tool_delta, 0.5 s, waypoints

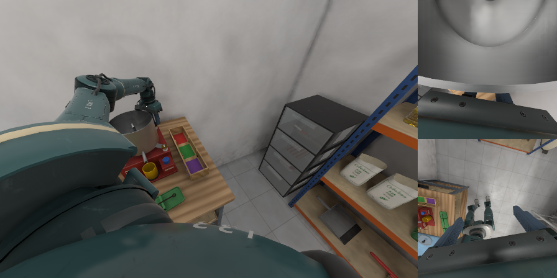R 365 35 58, 0 100 0, 77 0 -63, 110. L -302 461 643, 0 100 -1, -88 0 47, 31. Base. Head 39 43. Camera 1421, 0 68 73, 100 0 0

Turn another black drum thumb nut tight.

R499499500 L522493500500500500500 B499500500 E505499
